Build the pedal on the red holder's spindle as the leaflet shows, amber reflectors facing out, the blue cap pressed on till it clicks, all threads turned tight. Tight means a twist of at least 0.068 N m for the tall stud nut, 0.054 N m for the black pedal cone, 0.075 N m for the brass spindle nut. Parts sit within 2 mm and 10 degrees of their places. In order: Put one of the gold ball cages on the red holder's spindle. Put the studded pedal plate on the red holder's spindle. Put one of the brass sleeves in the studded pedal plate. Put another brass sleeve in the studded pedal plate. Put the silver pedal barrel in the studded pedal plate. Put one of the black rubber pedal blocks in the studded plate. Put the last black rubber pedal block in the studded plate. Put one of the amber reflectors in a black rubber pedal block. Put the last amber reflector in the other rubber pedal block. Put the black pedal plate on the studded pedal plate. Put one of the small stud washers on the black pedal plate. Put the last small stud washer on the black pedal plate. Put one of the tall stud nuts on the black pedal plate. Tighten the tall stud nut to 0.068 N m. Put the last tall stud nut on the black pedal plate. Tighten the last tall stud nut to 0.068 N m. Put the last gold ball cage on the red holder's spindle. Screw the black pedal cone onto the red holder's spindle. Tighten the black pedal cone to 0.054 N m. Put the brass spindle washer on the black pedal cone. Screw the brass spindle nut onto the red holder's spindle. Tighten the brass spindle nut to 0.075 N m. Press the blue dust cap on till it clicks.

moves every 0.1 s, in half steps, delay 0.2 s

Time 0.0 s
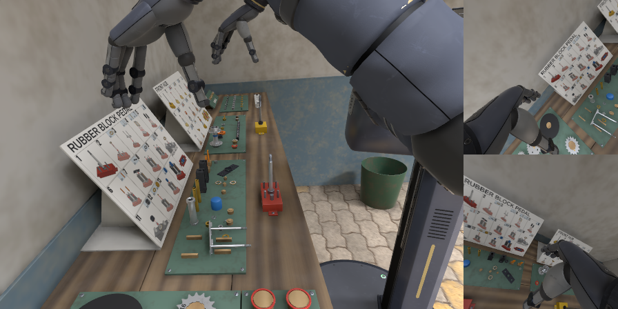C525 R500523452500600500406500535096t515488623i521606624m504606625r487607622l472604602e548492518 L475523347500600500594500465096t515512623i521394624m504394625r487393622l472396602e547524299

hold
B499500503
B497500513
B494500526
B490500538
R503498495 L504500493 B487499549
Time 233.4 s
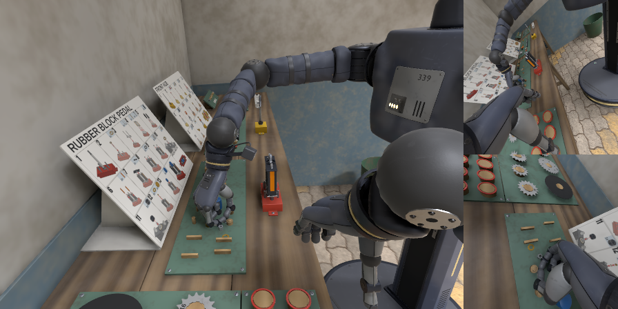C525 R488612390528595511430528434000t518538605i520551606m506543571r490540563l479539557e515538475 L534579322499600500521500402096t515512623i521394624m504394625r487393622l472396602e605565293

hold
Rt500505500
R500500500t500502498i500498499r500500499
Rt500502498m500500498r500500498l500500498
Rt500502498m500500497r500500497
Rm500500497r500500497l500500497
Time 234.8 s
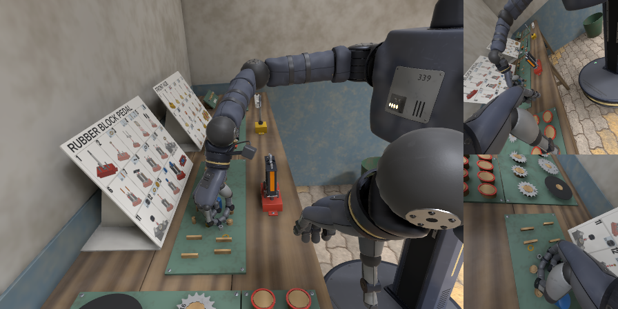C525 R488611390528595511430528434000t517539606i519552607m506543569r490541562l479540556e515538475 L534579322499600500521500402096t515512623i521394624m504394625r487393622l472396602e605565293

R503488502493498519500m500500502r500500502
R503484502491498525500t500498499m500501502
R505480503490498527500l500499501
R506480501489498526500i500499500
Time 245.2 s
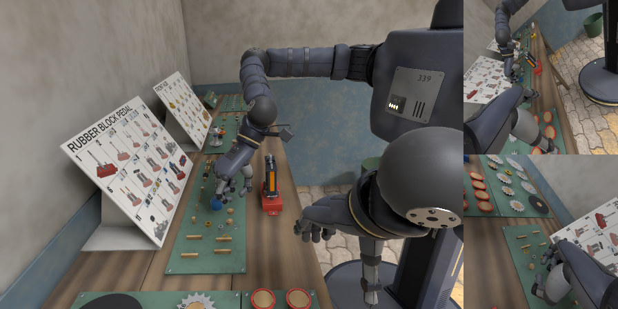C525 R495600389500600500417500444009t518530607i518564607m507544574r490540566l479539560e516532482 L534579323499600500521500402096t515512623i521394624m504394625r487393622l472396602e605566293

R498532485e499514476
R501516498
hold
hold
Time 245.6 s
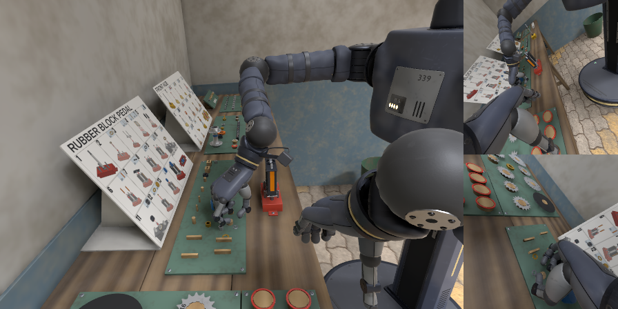C525 R494608384500600500417500444009t518530607i518564607m507544574r490540566l479539560e515536476 L534579322499600500521500402096t515512623i521394624m504394625r487393622l472396602e605565293

R498500499
hold
hold
hold
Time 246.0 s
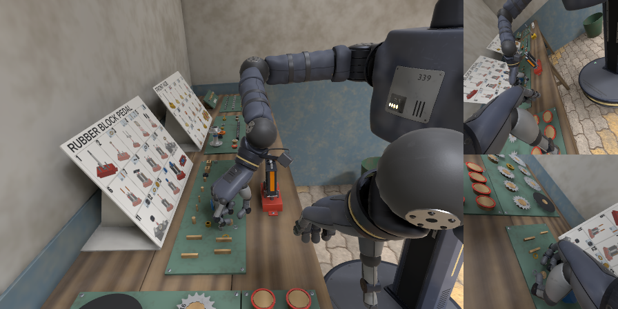C525 R494608384500600500417500444009t518530607i518564607m507544574r490540566l479539560e515536476 L534579322499600500521500402096t515512623i521394624m504394625r487393622l472396602e605565293

R500502500
R500506500
R500510500
R500512500
R500512500
R500512500
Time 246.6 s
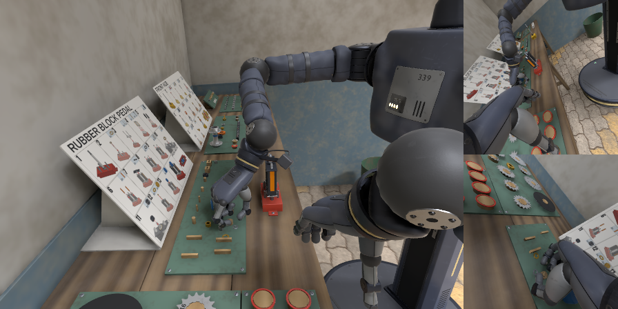C525 R494609384500600500417500444009t518530607i518564607m507544574r490540566l479539560e515537476 L534579322499600500521500402096t515512623i521394624m504394625r487393622l472396602e605565293

R500510500
R500510500
R500510500
R500510500
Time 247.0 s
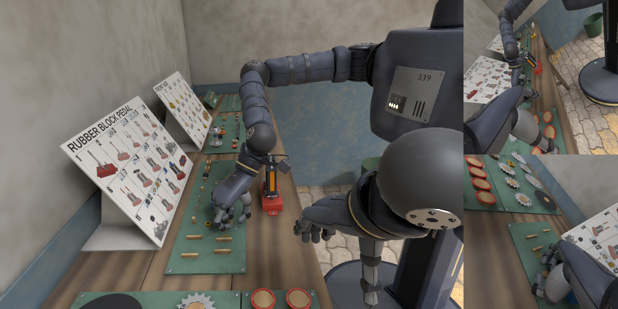C525 R494612384500600500417500444009t518530607i518564607m507544574r490540566l479539560e515539476 L534579322499600500521500402096t515512623i521394624m504394625r487393622l472396602e605565293

hold
hold
Rt499505500i500496501
hold
Ri500496501
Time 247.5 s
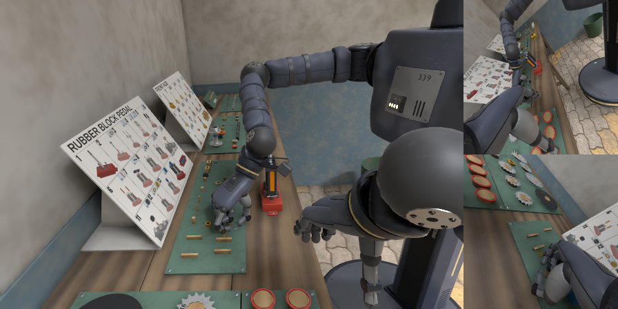C525 R494614384500600500417500444009t518530606i518564607m507544574r490540566l479539560e515540475 L534579322499600500521500402096t515512623i521394624m504394625r487393622l472396602e605565293

Rt500502500i500495500
R502504501i501495500
Rt501501500i501495500
Rt500498500i500499500
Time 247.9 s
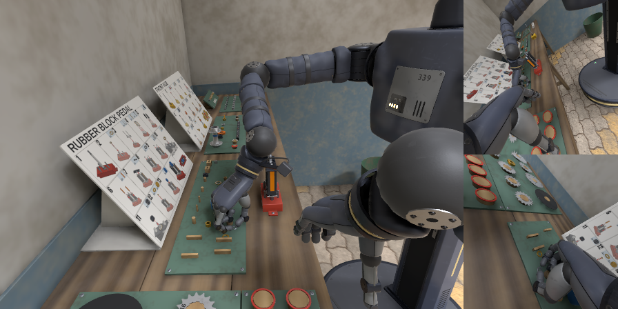C525 R493614384500600500417500444002t517535606i518560608m507544574r490540566l479539560e515540475 L534579322499600500521500402096t515512623i521394624m504394625r487393622l472396602e605565293

Rt500501499i500498499m500500499r500500499l500501499
Rt500502498i500498498m500500497r500500497l501500497
Rt501504498i501496498
Rm500500497r500500497l501500497
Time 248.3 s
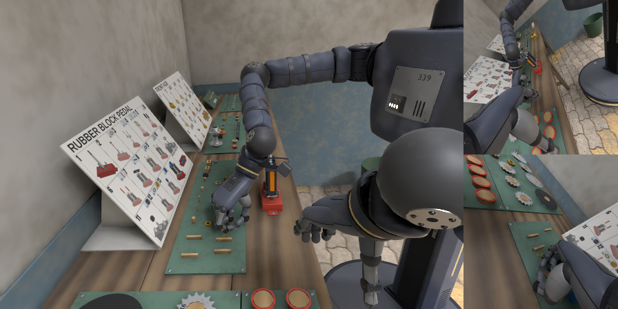C525 R494614384500600499417500444001t517534606i519557607m507544574r490540565l479539559e515540475 L534579322499600500521500402096t515512623i521394624m504394625r487393622l472396602e605565293

Rm500500497r500500497l500500497
Ri500496499m500500497
R502500501m500500497r500500497l500500498
R502494501
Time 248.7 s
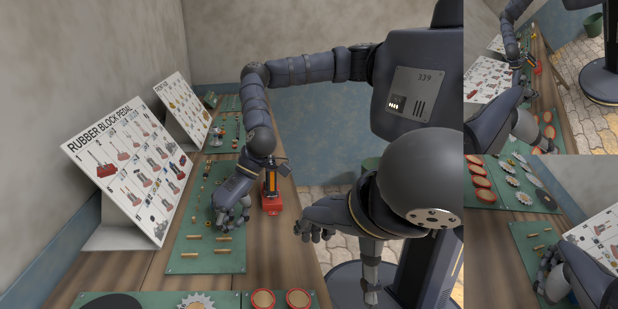C525 R494614384500600500417500444001t518534606i519557607m507544570r490540562l479539556e515540475 L534579323499600500521500402096t515512623i521394624m504394625r487393622l472396602e605565293

R500488500m500500497r500501498l500501498
R500480500
R502476501t500503498i501497498m500501498l500501499
R504472505502502501500t500502499i501498499r500501500l500501500
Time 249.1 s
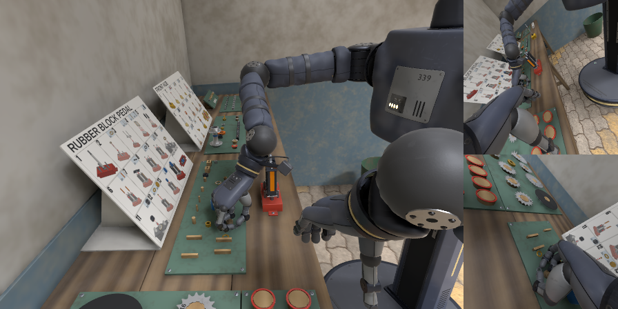C525 R494613384500600500417500444001t518534606i518557608m507544567r490540559l479539554e515539476 L534579322499600500521500402096t515512623i521394624m504394625r487393622l472396602e605565293

R510468511m500500501l500501501
R521456520500502500500i500498499m500499502r500500501e501468522 Le498500499
R532440527500504500500l501500502e503460530
R540428534500506500500e506456536
